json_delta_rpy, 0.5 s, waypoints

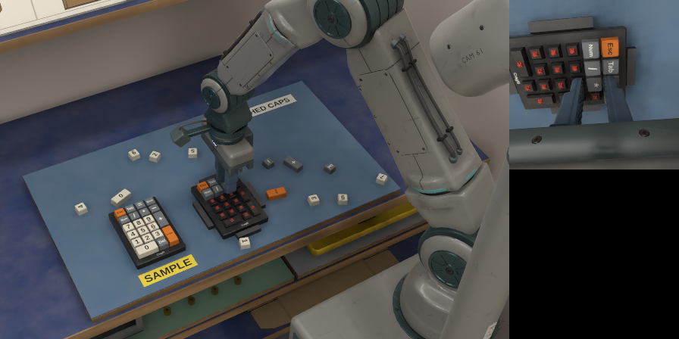R 492 145 54, 1 0 -100, 100 -3 1, 22. Camera -366 642 1104, 58 -38 -72, -52 -85 3

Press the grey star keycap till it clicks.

{"arm": {"position": {"x": 0.0, "y": 0.2, "z": 7.4}, "grip": 0.00}}
